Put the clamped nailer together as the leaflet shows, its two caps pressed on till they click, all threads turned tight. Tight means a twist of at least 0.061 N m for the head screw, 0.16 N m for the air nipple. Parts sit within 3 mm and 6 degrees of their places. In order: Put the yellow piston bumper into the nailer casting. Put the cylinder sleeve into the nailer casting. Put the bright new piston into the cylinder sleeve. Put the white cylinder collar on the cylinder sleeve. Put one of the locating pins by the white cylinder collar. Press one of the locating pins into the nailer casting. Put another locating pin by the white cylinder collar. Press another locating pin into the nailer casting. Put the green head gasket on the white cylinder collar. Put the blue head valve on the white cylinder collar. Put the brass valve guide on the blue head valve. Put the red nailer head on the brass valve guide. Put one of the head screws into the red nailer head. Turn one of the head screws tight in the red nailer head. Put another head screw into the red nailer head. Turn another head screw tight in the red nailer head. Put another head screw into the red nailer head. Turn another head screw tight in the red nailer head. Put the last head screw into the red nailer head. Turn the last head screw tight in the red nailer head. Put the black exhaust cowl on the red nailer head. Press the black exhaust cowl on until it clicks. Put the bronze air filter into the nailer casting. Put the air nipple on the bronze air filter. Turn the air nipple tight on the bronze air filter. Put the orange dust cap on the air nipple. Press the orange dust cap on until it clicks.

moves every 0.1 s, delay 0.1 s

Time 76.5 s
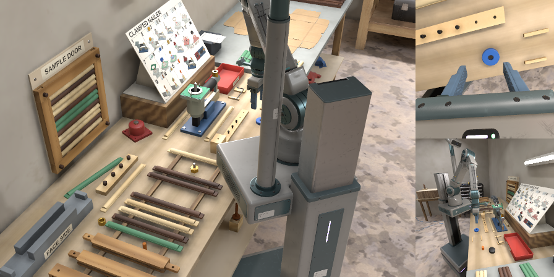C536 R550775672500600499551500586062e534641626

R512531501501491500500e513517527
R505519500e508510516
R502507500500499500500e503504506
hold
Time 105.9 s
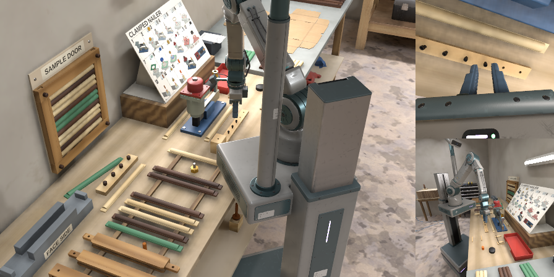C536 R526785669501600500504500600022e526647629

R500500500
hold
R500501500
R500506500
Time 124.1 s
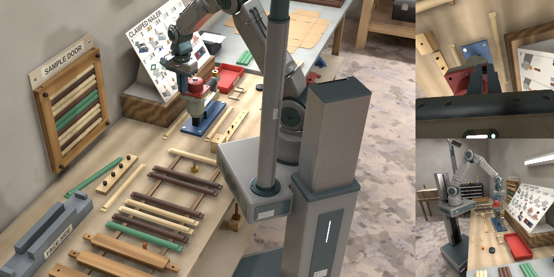C536 R477751659500600500423500564007e519638605

R499500502500558500500e485506487
R500500502500557500500
R500500502500557500500
R500500502500550500510
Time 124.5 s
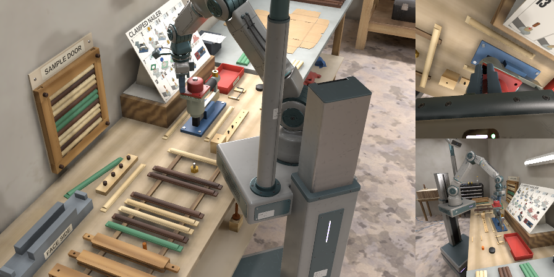C536 R476751660500600500495500600007e513640600

R500500501500511500505e496502496
R500500499500469500500
R501500498500447500500
R501499498500443500500
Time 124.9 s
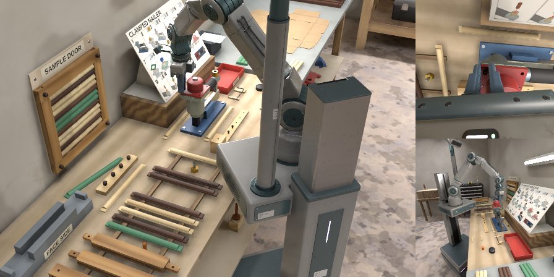C536 R476751660500600500515500599012e512641598

R501499498500443500500e513495510
R501500498500443500500
R501500498500442500500
R502500499500450500488
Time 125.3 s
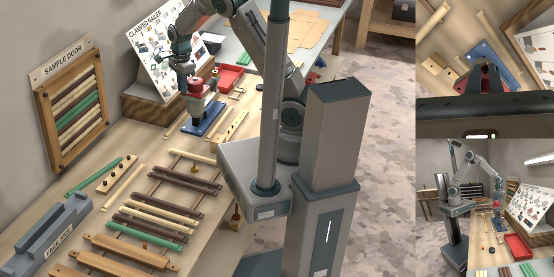C536 R477751659500600500437500578012e518638603

R501499500500487500500
R499500500500528500500e491502493
R499500501500550500500
R499500501500554500500
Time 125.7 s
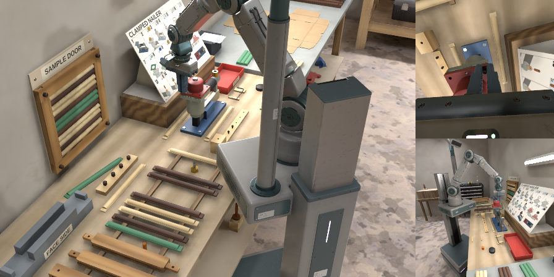C536 R477751659500600500422500562007e519638605

R499500502500555500500
R500500502500554500500e485506487
R500500502500554500500
R500500502500550500500
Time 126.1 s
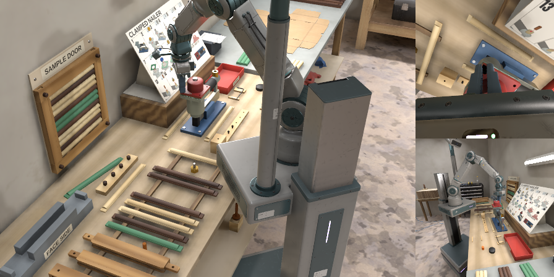C536 R476751660500600500489500599007e514640600

R500500502500532500500
R500500501500512500500
hold
R500500500500500500500
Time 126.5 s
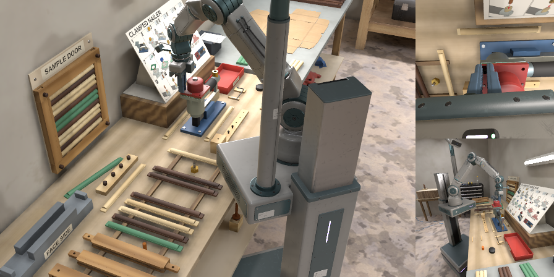C536 R476751660500600500536500593007e510641597

hold
hold
R500500500500478500510
R500500499500456500506e510495508
R500500498500447500500
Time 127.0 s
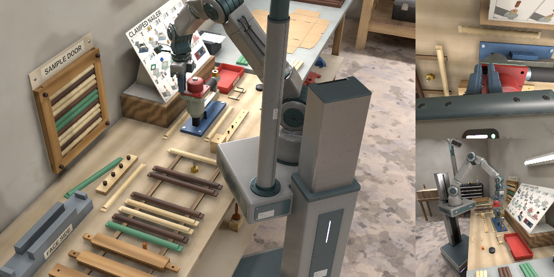C536 R476751660500600500517500599015e511641598

R500499497500446500500
R501499498500446500500
R502500499500446500500e512496509
R502500498500446500500
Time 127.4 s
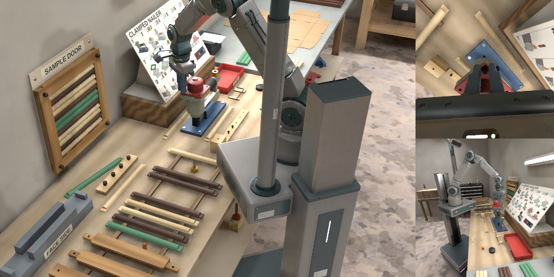C536 R477751659500600500442500582013e517638603

R501500498500453500487
R500499500500491501500
R500500501500532500500e491502493
R499500502500554500500
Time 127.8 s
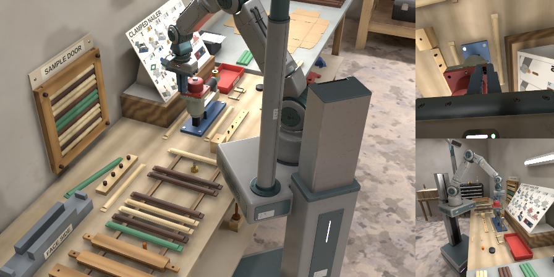C536 R477751659500600500417500556007e521637606

R500500502500558500500
R500500502500558500500e485506488
R501500502500558500500
R501500502500558500500
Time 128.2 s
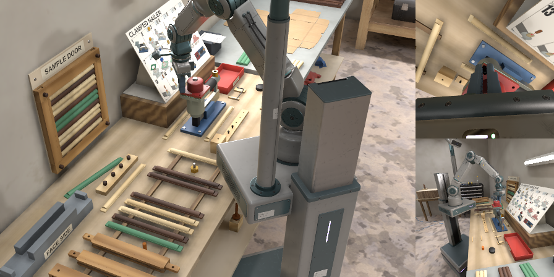C536 R476751659500600500485500599007e515639601

R502500502500550500510e486508489
R501500500500511499506
R500500499500469499500
R500500499500447500500
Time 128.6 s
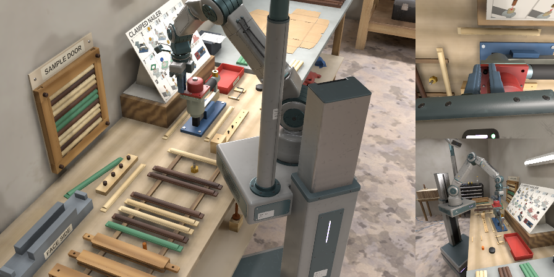C536 R476751660500600500524500597013e510641597

R501499498500443500500
R500499497500443500500e513495510
R501499498500443500500
R502500498500442500500
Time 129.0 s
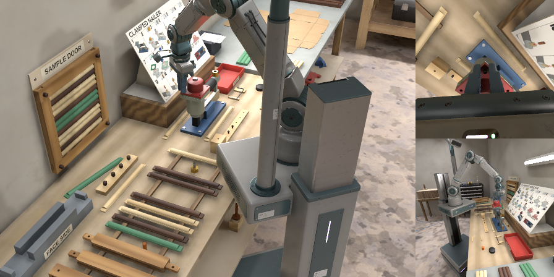C536 R476751659500600500446500584013e517639602

R502500499500450500487
R500500500500489500500e500500501
R499500501500531500500
R499500501500553500500
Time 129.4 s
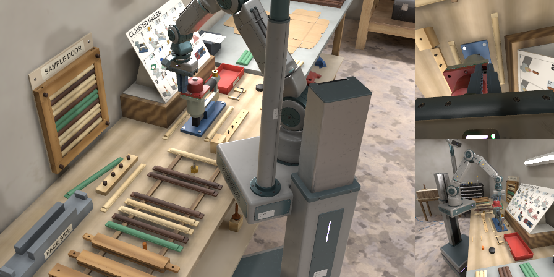C536 R477751659500600500417500556007e520637605

R499500501500557500500e486505489
R499500502500558500500
R500500502500558500500e484507488
R500500502500557500500
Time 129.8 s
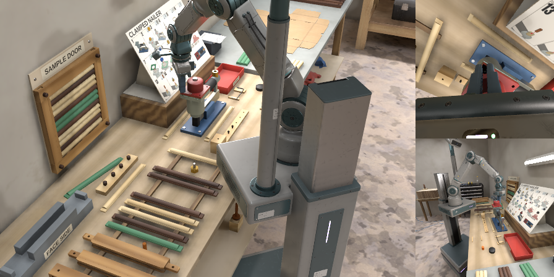C536 R476751660500600500485500599007e515639601

R500500502500549500510
R500500501500511500506
R500501499500469500500e506497505
R501500498500447500500
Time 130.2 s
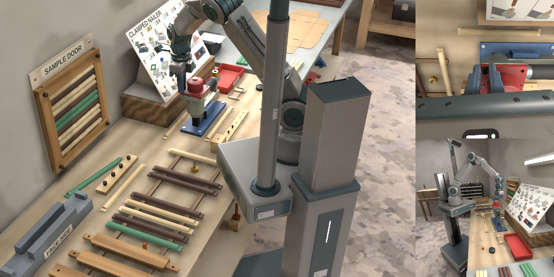C536 R476751660500600500515500599013e512641599

R501500498500443500500
R501499498500443500500
R501500498500443500500e513495510
R501500498500442500500
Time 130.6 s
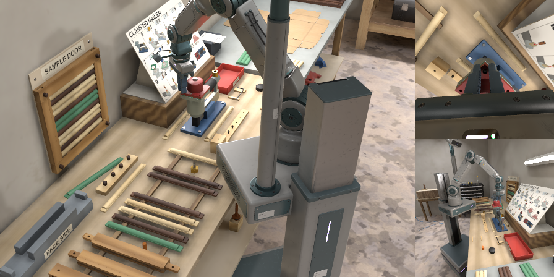C536 R476751659500600500446500584013e517639602

R501500499500450500487
R501499500500489500500
R500499501500531500500e492502492
R499499502500553500500
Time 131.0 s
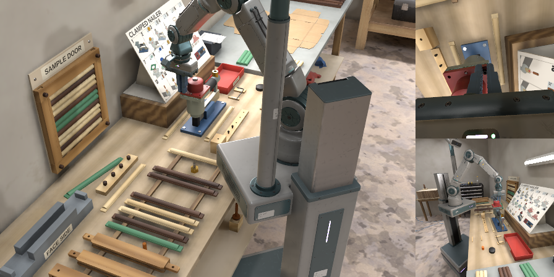C536 R477751659500600500417500556007e520637606

R499499502500558500500
R500499502500558500500e486505487
R500499502500558500500
R501499502500558500500
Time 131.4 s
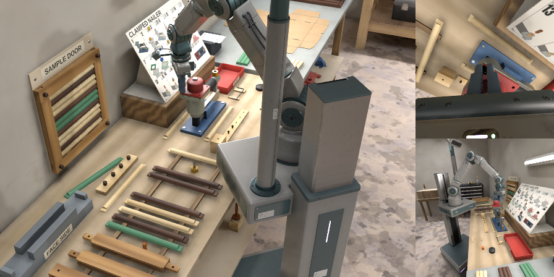C536 R476751659500600500485500599007e515639601

R501499502500550500510
R501499501500511500505e495502496
R500500499500469500500
R501501498500447500500
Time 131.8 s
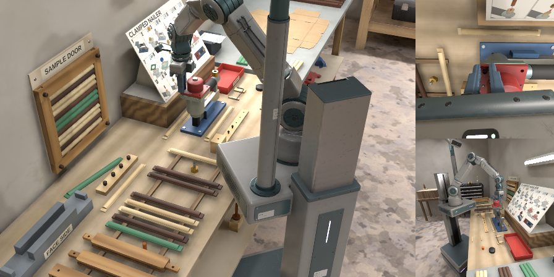C536 R476751660500600500525500597012e511641598

R501500498500443500500
R501499498500442500500
R501499498501442500500e512495509
R502500498501443500500
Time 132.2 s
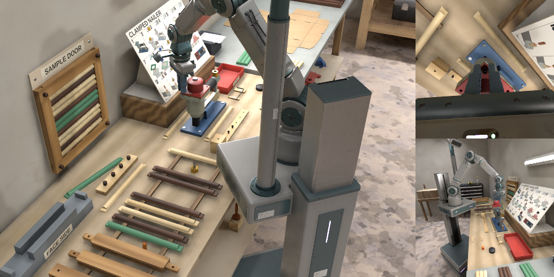C536 R476751659500600500445500584012e517639603

R501500498500450500488
R500500500500487500500
R499500501500528500500
R499500501500550500500e487505488
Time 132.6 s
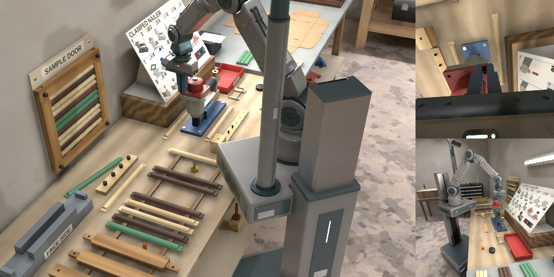C536 R477751659500600500416500554007e520637606

R499500502500555500500
R500500502500555500500
R500500502500554500500
R500500502500554500500e485506488
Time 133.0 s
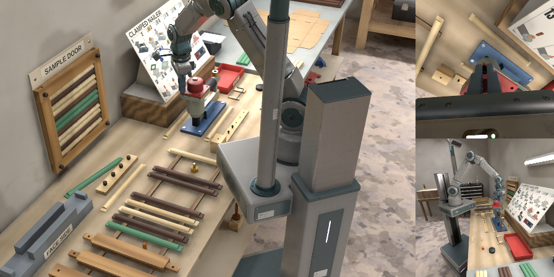C536 R476751659500600500479500598007e515639601

R501500502500550500500
R501500501500532500500
R501500501500513500500
hold
